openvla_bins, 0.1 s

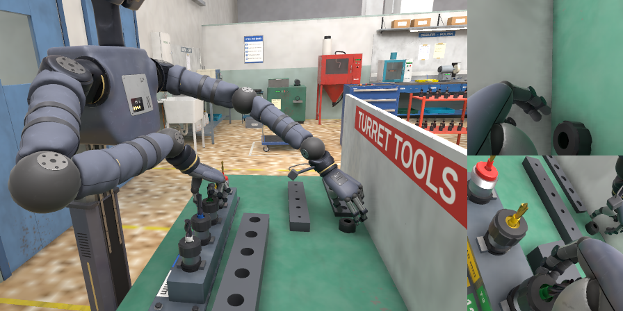R -66 134 857, 4 96 29, 87 -17 46, 43, tips 16 17 124, 25 74 126, 6 74 125, -10 42 56, -22 41 51. L 343 175 905, 38 83 40, -41 -24 88, 62, tips 15 -8 125, 24 -85 125, 6 -86 125, -10 -40 66, -21 -39 60. Base. Camera 494, -4 -96 -29

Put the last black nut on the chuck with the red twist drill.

128 128 128 128 130 129 74 128 128 128 128 128 128 128 128 128 128 128 128 128 128 128 128 128 128 128 128 128 163 128 128 128 128 128 128 128 128 128 128 128 128 128 128 128 128 128 128
